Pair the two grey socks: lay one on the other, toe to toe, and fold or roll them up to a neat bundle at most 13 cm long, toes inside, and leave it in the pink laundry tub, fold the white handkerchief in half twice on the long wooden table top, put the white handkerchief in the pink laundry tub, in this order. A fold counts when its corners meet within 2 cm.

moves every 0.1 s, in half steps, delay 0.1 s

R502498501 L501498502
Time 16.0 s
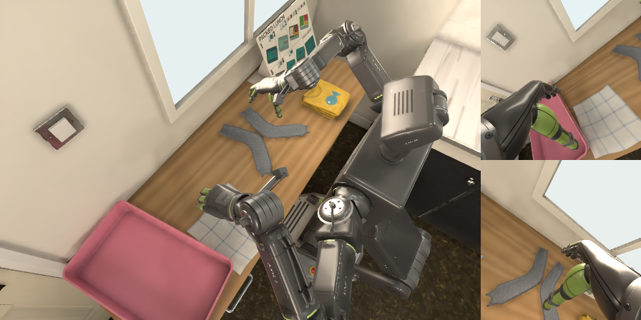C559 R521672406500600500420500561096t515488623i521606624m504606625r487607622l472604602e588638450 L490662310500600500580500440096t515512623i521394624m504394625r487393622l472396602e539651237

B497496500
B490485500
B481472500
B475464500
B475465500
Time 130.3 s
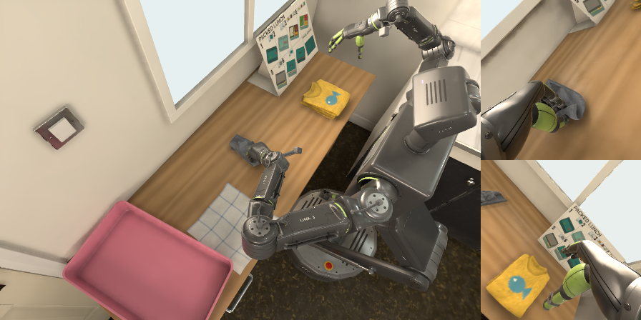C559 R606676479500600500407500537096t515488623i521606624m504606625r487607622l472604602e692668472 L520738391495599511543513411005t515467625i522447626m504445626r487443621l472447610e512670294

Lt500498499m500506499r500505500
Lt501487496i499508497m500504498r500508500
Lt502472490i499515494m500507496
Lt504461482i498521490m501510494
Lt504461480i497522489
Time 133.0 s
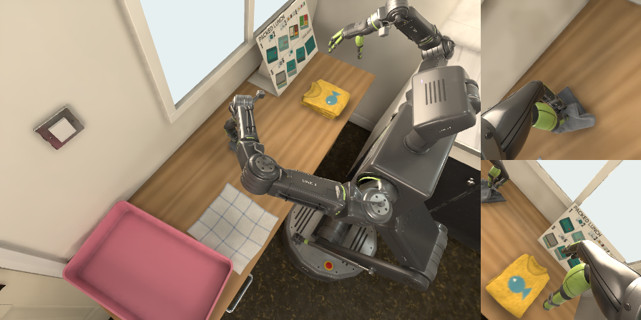C559 R606676480500600500407500537096t515488623i521606624m504606625r487607622l472604602e692668472 L500725410531591471566458438001t515464625i522449626m504449626r487453621l473451610e513656332

L483528514490492491500
L493516504
L498504499
L499498498502500501500
hold
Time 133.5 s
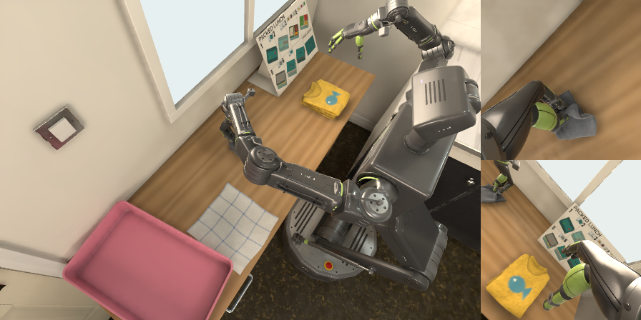C559 R606676480500600500407500537096t515488623i521606624m504606625r487607622l472604602e692668472 L497730413538587468566450444000t515464625i522449626m504448626r487453621l473451610e515662342

hold
L489502501500492500500
L479506506500484500500
L477510508500482500500
L479508506500482500500
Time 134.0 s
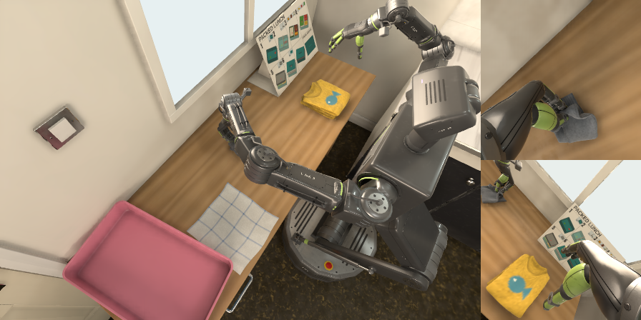C559 R606676480500600500407500537096t515488623i521606624m504606625r487607622l472604602e692668472 L494731415540587471570450449000t515464625i522449626m504448626r487453621l473451610e515663343

L487504502
L496500499500496500500
hold
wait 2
L501496498t504468486i497517493m500505497r499495502l498496501
L501494498t501498500i500489502m499482503r498475506l494476503
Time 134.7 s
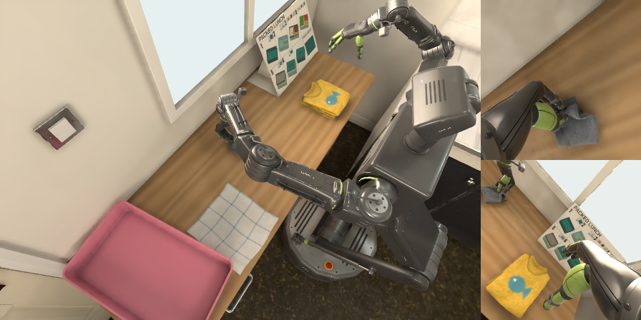C559 R606676480500600500407500537096t515488623i521606624m504606625r487607622l472604602e692668472 L492732415542587474574450454000t515464625i522449626m504448626r487453621l473451610e516665346

L501494498t500534502i499458502m499457502r499456504l497454497
L501494498t500548499i499453500m500454500r499450498l501457493
L501492498t500546496i498460495r502467495l504471491
L499490498t500522495i498481495m501483496r502484496l502486494
L499488498r502494498l502494497
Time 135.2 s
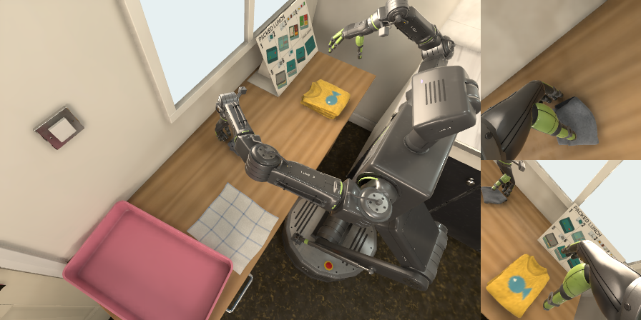C559 R606676480500600500407500537096t515488623i521606624m504606625r487607622l472604602e692668472 L492731416542587474574450454088t515505625i523404627m504401627r486399624l470402605e516665346

L498486499m500496499
L496480501e505488510
L493474502500502500500
L493472502502506501500
L496472501504512501500
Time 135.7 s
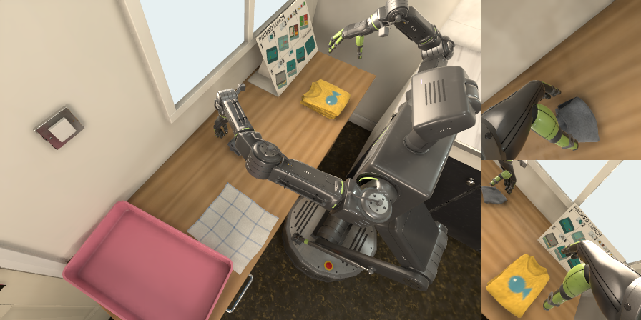C559 R606676480500600500407500537096t515488623i521606624m504606625r487607622l472604602e692668472 L490727416542587473573450454096t515512623i521397625m504393625r488393622l472396602e517662347

L494472498506516500500
L496472499508520500500
L501478496512526501500
L506484493512532503500
L507490490513534504500
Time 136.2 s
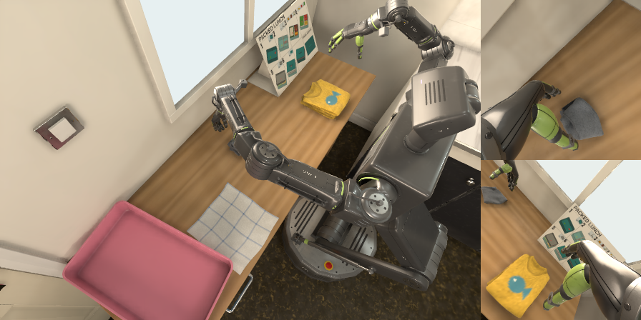C559 R606676480500600500407500537096t515488623i521606624m504606625r487607622l472604602e692668472 L489720417537589472564454439096t515512623i521397625m504393625r488393622l472396602e516661344

L509494490514536502500
L509496490515538500500e490504472
L509496490514538502500e491502472
L509494490514536502500
L510494488514536502500
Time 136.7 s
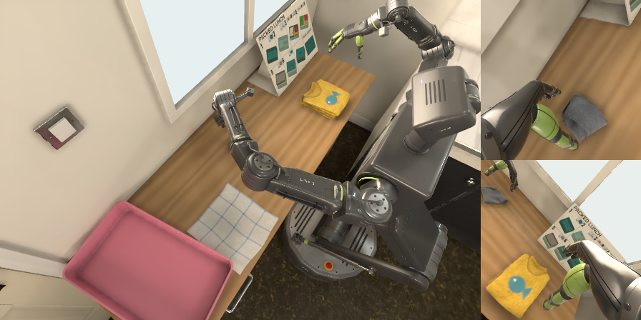C559 R606676480500600500407500537096t515488623i521606624m504606625r487607622l472604602e692668472 L491719415524593472540464415096t515512623i521397625m504393625r488393622l472396602e513661336

L510496488514536502500
L510496488514538502500
L509496490514538502500
L507494490515536500500
L510496488515536500500
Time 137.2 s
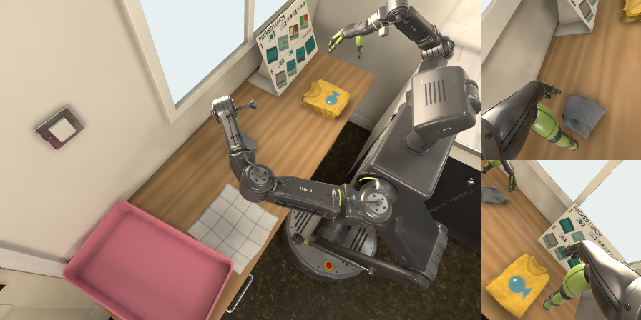C559 R606676480500600500407500537096t515488623i521606624m504606625r487607622l472604602e692668472 L493718413513597477507476403096t515512623i521397625m504393625r488393622l472396602e511665329

L508496488514536502500e496510484
L507496490514536502500e498510487
L508496488512534501500e498510491
L508496488512532501500
L507496490512532501500
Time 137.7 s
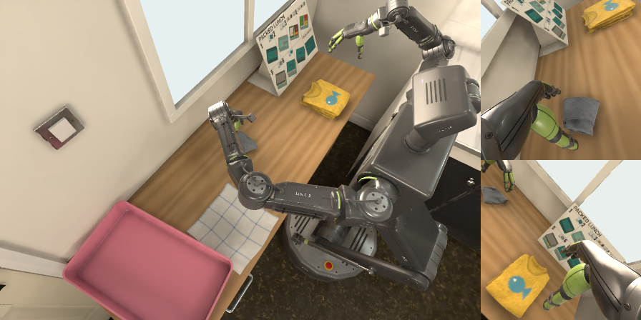C559 R606676480500600500407500537096t515488623i521606624m504606625r487607622l472604602e692668471 L495718411505599486474488404096t515512623i521397625m504393625r488393622l472396602e510668325

L507494492510528501500
L507498492510524501500
L505496491510524501500
L505496491508522502500
L505498491506518502500
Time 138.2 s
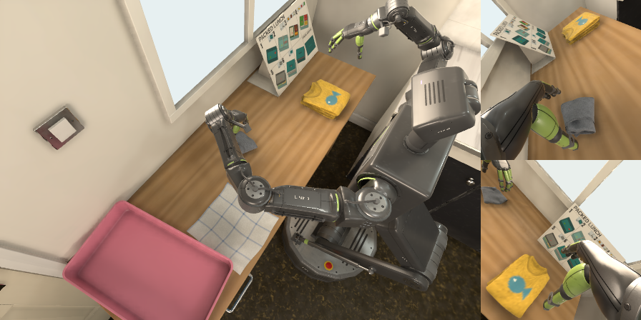C559 R606676480500600500407500537096t515488623i521606624m504606625r487607622l472604602e692669472 L497717409501600495450497414096t515512623i521397625m504393625r488393622l472396602e509672324

L504498493506514500500
L504498495504514499500
L504496495504512501500
hold
hold
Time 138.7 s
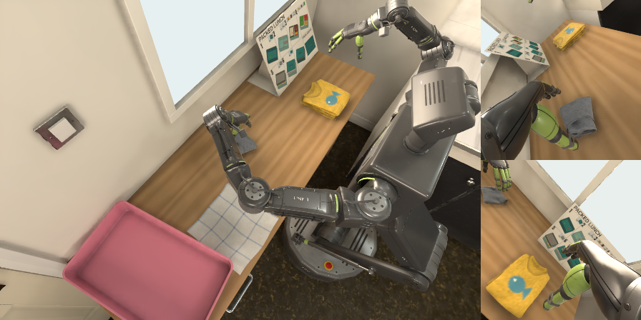C559 R606676480500600500407500537096t515488623i521606624m504606625r487607622l472604602e692669472 L498717409500600500438500422096t515512623i521397625m504393625r488393622l472396602e509674324

L501500496
hold
hold
hold
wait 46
L502518501500510500500
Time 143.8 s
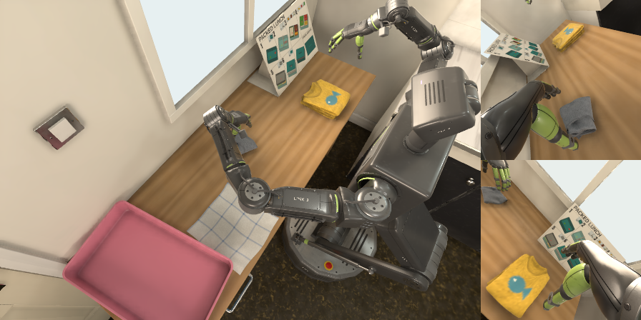C559 R606676480500600500407500537096t515488623i521606624m504606625r487607622l472604602e692669472 L498717408500600500437500422096t515512623i521396625m504393625r488393622l472396602e509674323

L503538503500520500500
L503554505500520500500e505520526
L503562505502516501500
L502560501502510501500
L502552499
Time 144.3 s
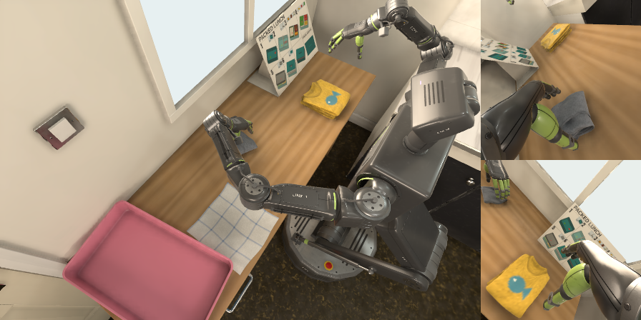C559 R606676480500600500407500537096t515488623i521606624m504606625r487607622l472604602e692669472 L499731410500600500426500432096t515512623i521396625m504393625r488393622l472396602e510679328

L501540498500502500500
L501530498
L501516498
hold
hold
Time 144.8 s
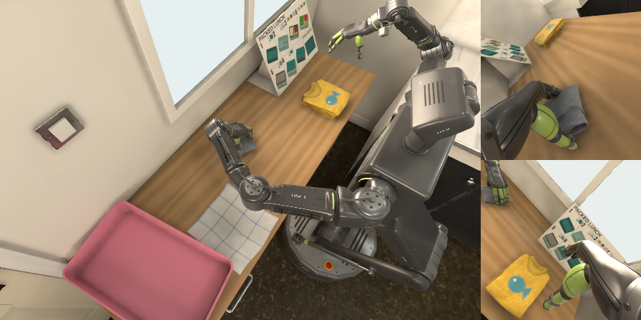C559 R606676480500600500407500537096t515488623i521606624m504606625r487607622l472604602e692669472 L499739410500600500425500433096t515512623i521396625m504393625r488393622l472396602e511684330

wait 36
Lt500498501i500501501m500501500r500501500l500501500
Lt500482502i500512501m500512500r500512500l500509505
Lt500483502l500508504
Lt500487500i500511500m500511500r500511500
Lt500491500i500510500m500512500r500511500l500511503
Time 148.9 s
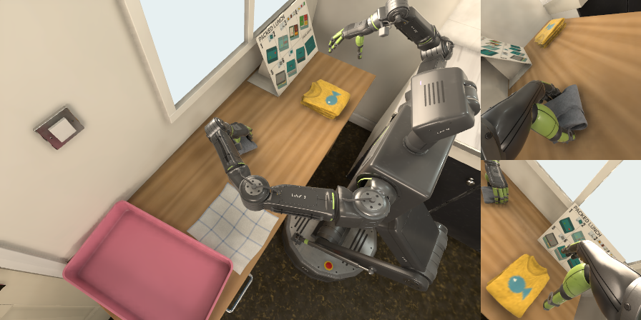C559 R606676480500600500407500537096t515488623i521606624m504606625r487607622l472604602e692669472 L499739410500600500425500433076t515497625i521407626m504404625r488404622l472405607e511684330

Lt500490500i500511500m500512500r500511500l500513502
Lt500488500i500511500m500512500r500511500l500512501
Lt500490500i500511500m500512500r500511500l500507499
Lt500491500i500512500m500512500r500512500l500508499
Lt500491500i500513500m500512500r500512500l500510500
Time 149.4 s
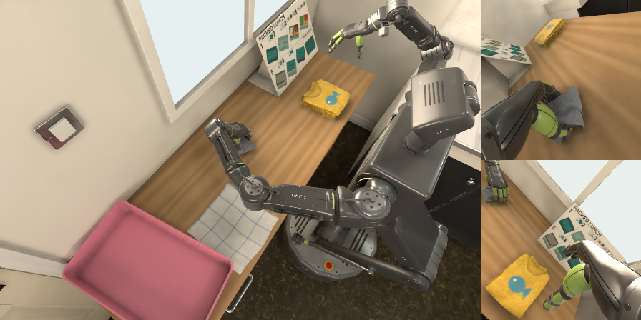C559 R606676480500600500407500537096t515488623i521606624m504606625r487607622l472604602e692669472 L499739410500600500425500433044t515483625i521423626m504423626r488422622l473422609e511684330

Lt500491500i500507500m500506500r500506500l500505500
Lt500496500i500505500m500506500r500506500l500504500
Lt500498499i500503499m500501499r500505500l500504500
Lt501493498i500507498m500503499r500509500l500509500
Lt500496500i500501500m500501500r500501500l500501500
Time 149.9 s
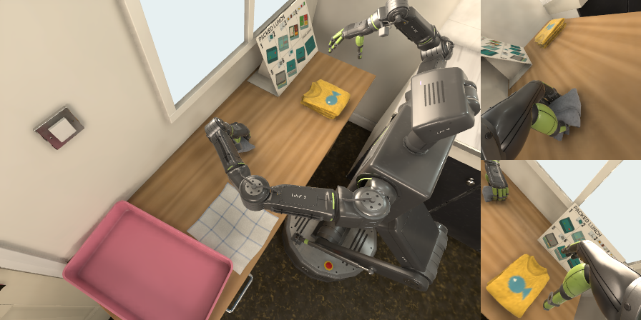C559 R606676480500600500407500537096t515488623i521606624m504606625r487607622l472604602e692669472 L499739410500600500425500433027t515475625i521434626m504433625r488434622l473432609e511684330

Lt500497500
hold
hold
Li500500499
hold
hold
Li500501500
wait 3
L501486498
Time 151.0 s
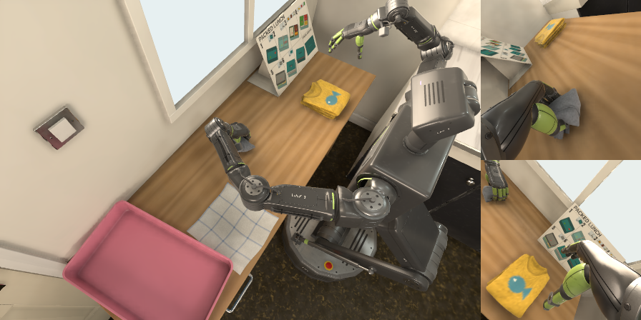C559 R606676480500600500407500537096t515488623i521606624m504606625r487607622l472604602e692669472 L499739410500600500425500433023t515472624i521434625m504434625r488434622l473432609e511684330

L501468498i500501500
L499446496i500502500
L499430496500498500500
L497418491500490500500
L494414484500482500500e492456471
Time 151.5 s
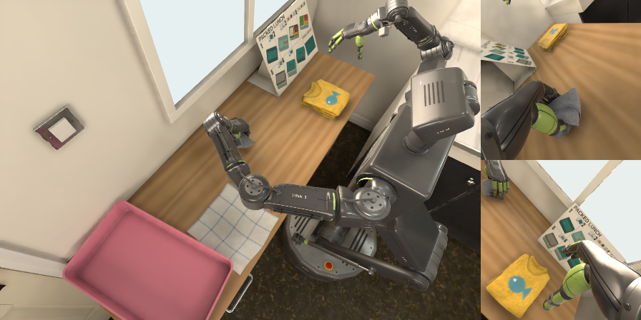C559 R606676480500600500407500537096t515488623i521606624m504606625r487607622l472604602e692669472 L499729410500600500426500433023t515472624i521435625m504434625r488434622l473432609e510680329

L488420476500472500500e495456455
L486436471500462500500
L486452469501462498500
L486458475501466498500i501500500
L489468480500472500500
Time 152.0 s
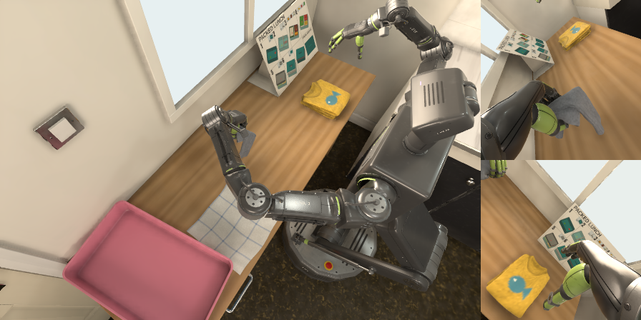C559 R606676479500600500407500537096t515488623i521606624m504606625r487607622l472604602e691669472 L496710404500600500447500415022t515472624i521435625m504434625r488434622l473432609e509670317

L494474484500480500500
L497484489500488500500
L497492495i499500499
hold
L501498498500500500500i499499500
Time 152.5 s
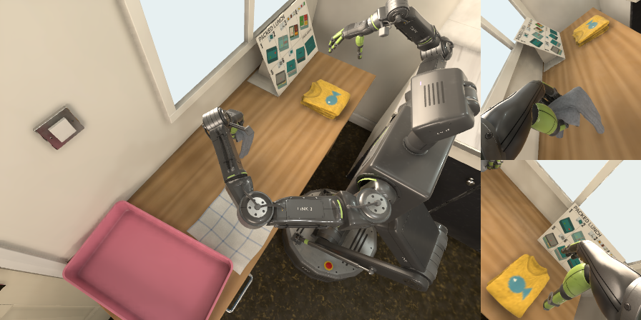C559 R606676480500600500407500537096t515488623i521606624m504606625r487607622l472604602e691669472 L494705401500600500462500407022t515472624i522435625m504434625r488434622l473432609e509668311

Lt500501500
Lt500501500
Lt500500501i500501500
Lt500499500
Lt500499500
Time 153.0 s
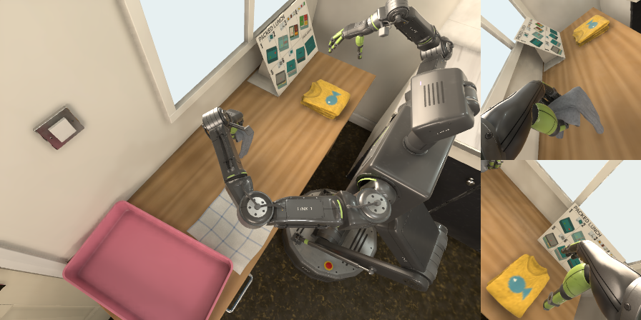C559 R606676480500600500407500537096t515488623i521606624m504606625r487607622l472604602e691669472 L494705401500600500462500407024t515473625i521434625m504434625r488434622l473432609e509668311

hold
hold
hold
hold
Lt500500499
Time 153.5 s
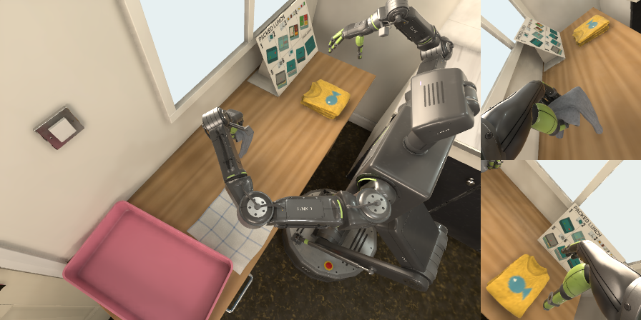C559 R606676480500600500407500537096t515488623i521606624m504606625r487607622l472604602e691669472 L494705401500600500462500407023t515472625i521434625m504434625r488434622l473432609e509668311

hold
hold
hold
Lt500499500
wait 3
Lt500499501
